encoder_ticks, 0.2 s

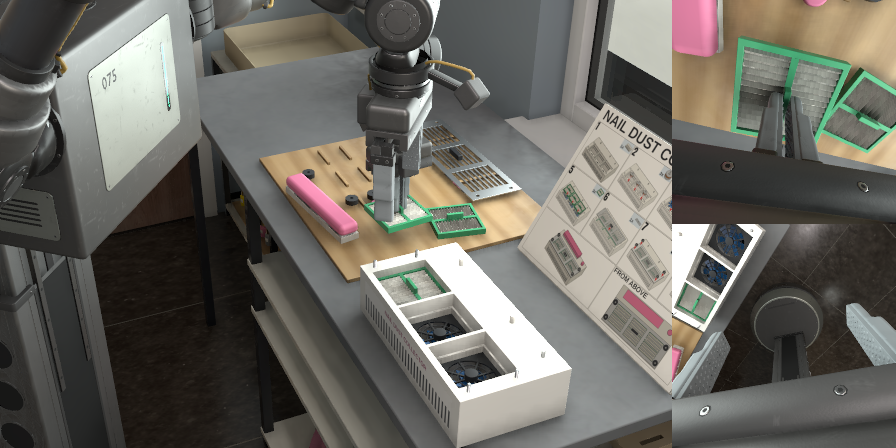R joints 149 -1 -146 97 -28 53 -173, 518 -98 434, 0 0 -100, 0 -100 0, 110. L joints 90 65 -119 117 -64 -13 94, 384 428 76, 1 0 -100, 71 70 0, 5. Torso joints 765. Base. Camera 752 -1014 988, -27 80 -54, 95 31 -1
3738,2038,384,3146,1735,2650,85,110,3073,2791,699,3385,1320,1902,3117,5,765,0,0,2048

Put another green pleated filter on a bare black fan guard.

3735,2039,385,3144,1730,2650,81,110,3138,2729,709,3419,1264,1951,3218,0,765,0,0,2048
